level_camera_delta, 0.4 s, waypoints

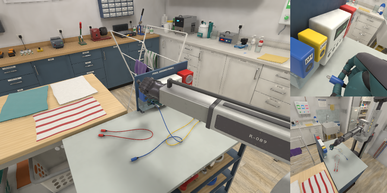R 22 579 838, -28 93 22, 81 11 57, 0, tips 19 36 103, 19 60 105, 7 32 69, -8 29 64, -17 31 56. Base. Camera 708, -2 53 85, 100 4 0

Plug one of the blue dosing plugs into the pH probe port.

R480500529500500500501t500509494i501490494m500500500r499499498l501500500 B500500500
